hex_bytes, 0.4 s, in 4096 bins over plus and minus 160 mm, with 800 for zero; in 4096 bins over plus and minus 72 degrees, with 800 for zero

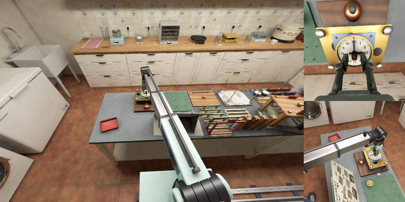R -57 759 829, 0 100 0, -100 0 -4, 34. Base. Head -2 48. Camera 900, 0 74 67, 100 0 0

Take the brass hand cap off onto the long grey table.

8008008008008017F3FF6800800800800800
